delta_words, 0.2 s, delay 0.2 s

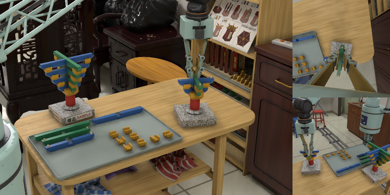R 195 727 1762, 0 100 0, 99 0 16, 15. Base. Camera 923, 0 43 90, 100 1 0

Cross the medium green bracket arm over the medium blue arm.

R open 11 B500500500
